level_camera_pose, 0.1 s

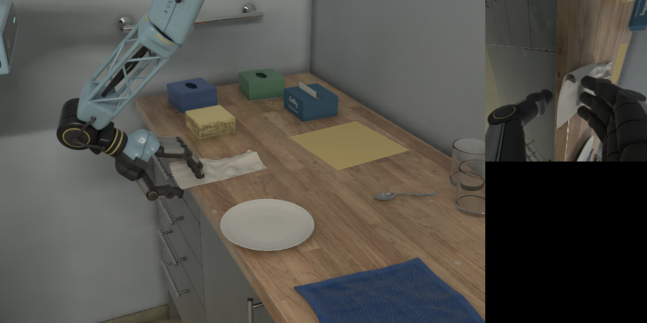R -151 640 1190, 72 63 28, 58 -77 24, 46, tips 0 -36 176, 30 33 178, 0 34 178, -30 33 178. Camera 638, -1 45 89, 100 2 0
R462660548572563528558423524046t500500500i500500500m500500500r500500500

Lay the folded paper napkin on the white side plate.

R465660548572563528558422524046
